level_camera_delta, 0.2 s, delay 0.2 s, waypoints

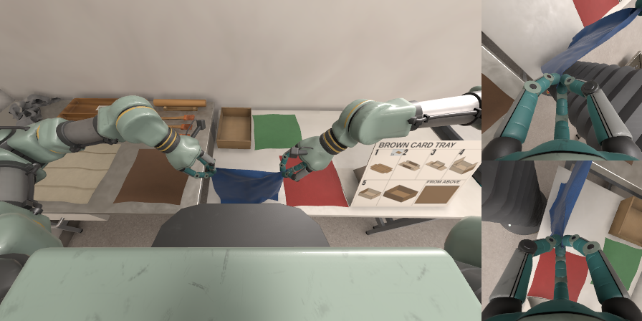R 141 439 244, -47 88 1, 16 8 98, 1, tips 0 -9 146, 6 5 147, -8 2 147. L -95 438 246, 50 87 -1, 86 -50 -8, 0, tips 0 6 148, 8 -6 149, -6 -3 149. Base. Head 0 57. Camera 1495, 0 84 54, 100 0 0

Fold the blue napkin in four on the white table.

R500530541500500500504t500514493i483488487m519491487 L500531541500500499515t500483491i478514485m522512485 B499500500
